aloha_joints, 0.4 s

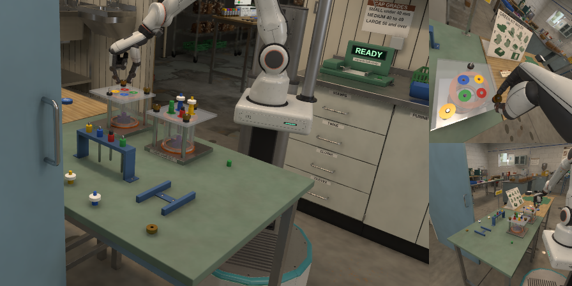R joints 85 13 117 35 22 -61, 173 -570 172, -1 -1 -100, 44 -90 0, 9, tips 15 44 176, 23 87 178, 9 63 99, -14 59 88, -31 57 80. Torso joints 540. Base. Camera 1745 92 611, -92 -16 -37, -21 97 11
[1.487, 0.225, 2.041, 0.604, 0.381, -1.073, 0.07, 0.015, 0.044, 0.176, 0.023, 0.087, 0.178, 0.009, 0.063, 0.099, -0.014, 0.059, 0.088, -0.031, 0.057, 0.080, 0.540, 0.000, 0.000, 0.000]

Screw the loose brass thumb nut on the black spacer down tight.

[1.485, 0.222, 2.044, 0.597, 0.380, -1.058, 0.11, 0.023, 0.040, 0.176, 0.021, 0.092, 0.179, 0.009, 0.063, 0.098, -0.014, 0.059, 0.088, -0.030, 0.057, 0.079, 0.540, 0.000, 0.000, 0.000]
